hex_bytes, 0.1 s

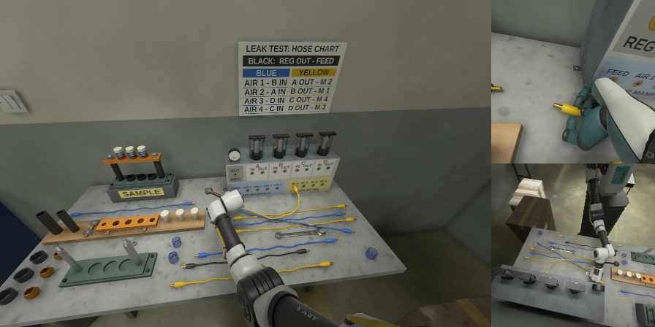R -108 661 591, -38 92 10, 22 -1 98, 9, tips 17 31 105, 18 66 106, 6 44 74, -10 41 64, -21 39 59. Base. Head -22 33. Camera 1498, 0 56 83, 100 -1 0

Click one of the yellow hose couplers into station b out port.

801805805800800800FFF80F85E7BF8167B67CB8008008008008008008088007ED800800800800800
